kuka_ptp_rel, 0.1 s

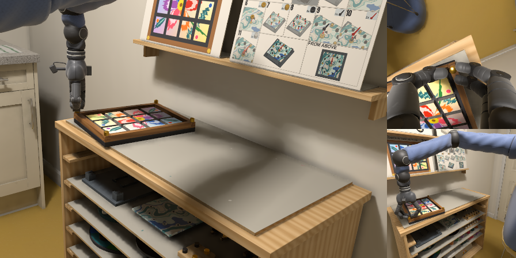R joints 102 3 -109 94 -70 11 135, 702 172 59, -1 0 -100, 70 72 -1, 13, tips 0 -19 159, 15 17 160, -15 17 160. Torso joints 640. Base. Camera -245 -902 493, 80 50 -33, 55 -83 7

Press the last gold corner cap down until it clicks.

PTP_REL {A1 -0.06, A2 -0.42, A3 0.01, A4 -0.79, A5 -0.08, A6 0.21, A7 -0.34}
GRIP(13.0)
